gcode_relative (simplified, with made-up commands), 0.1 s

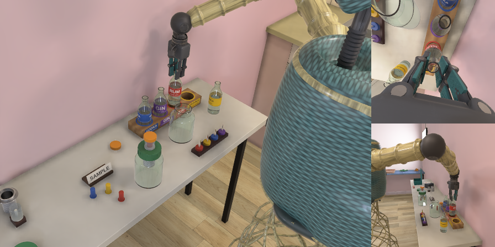R 717 -316 213, 1 0 -100, 98 -20 1, 24. Base. Camera -39 1032 1197, 35 -69 -63, -85 -51 8

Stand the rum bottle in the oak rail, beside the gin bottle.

G91 G1 X-0.1 Y0.4 Z-4.7 A0.0 B0.0 C0.0 S0.0
